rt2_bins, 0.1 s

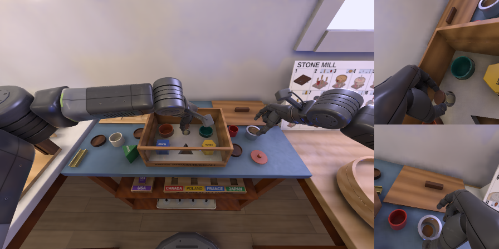R 548 -285 72, 9 33 -94, 96 -27 0, 48, tips 15 4 124, 15 90 126, 6 43 74, -10 40 66, -21 39 59. L 547 3 72, 9 15 -99, -86 51 0, 14, tips 16 -27 124, 15 -67 125, 6 -45 63, -10 -42 56, -22 -42 51. Base. Head 0 32. Camera 202 -2 431, 70 0 -72, 0 -100 0

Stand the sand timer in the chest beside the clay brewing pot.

0 128 128 128 128 128 128 128 128 128 128 128 128 128 128 128 128 128 128 128 128 128 128 128 128 128 128 128 128 255 128 128 128 128 128 128 128 128 128 128 128 128 128 128 128 128 128 128 128 128
